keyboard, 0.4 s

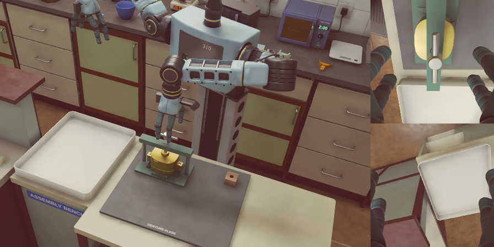R -296 659 1288, 0 100 0, 80 0 -60, 112, tips 19 -66 131, 19 66 131, -19 66 131, -19 -66 131. L 5 827 986, 0 100 0, -34 0 -94, 88, tips 19 52 131, 19 -52 131, -19 -52 131, -19 52 131. Base. Camera 1036, 4 63 77, 100 -7 0

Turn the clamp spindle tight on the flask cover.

L> a4 s1 q40 x33 thumb 0 -14 0 index 0 13 0 middle 0 13 0 ring 0 -13 0
